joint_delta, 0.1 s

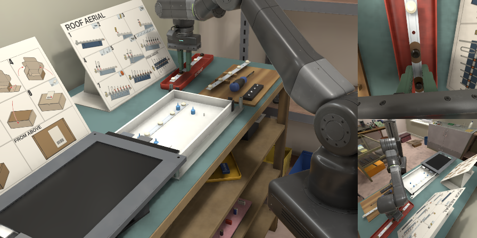R joints -13 64 35 0 81 58, 772 101 38, 0 0 -100, 71 71 0, 17. Torso joints 354. Base. Camera -507 599 549, 83 -30 -47, -36 -93 -4

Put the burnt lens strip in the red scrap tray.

R500508508499484500497 B500500500
